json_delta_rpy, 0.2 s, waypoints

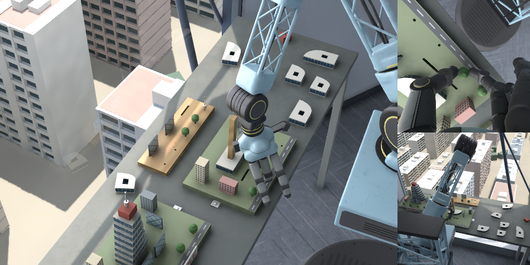R 419 27 61, -19 -10 -98, -65 76 5, 19, tips 0 -23 176, 30 106 171, 0 19 178, -30 108 170. Base. Camera 99 1195 1466, 28 -63 -72, -91 -41 0

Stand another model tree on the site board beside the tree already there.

{"arm": {"position": {"x": 0.2, "y": 0.1, "z": -2.4}, "grip": 0.03, "thumb": {"thumb_x": 0.0, "thumb_y": 4.9, "thumb_z": -1.9}, "index": {"index_x": 0.0, "index_y": 0.9, "index_z": -0.3}, "middle": {"middle_x": 0.0, "middle_y": -7.6, "middle_z": -2.8}, "ring": {"ring_x": 0.0, "ring_y": 6.5, "ring_z": -4.9}}, "base": {"forward": -0.1, "left": 0.0, "turn_left": 0.0}}
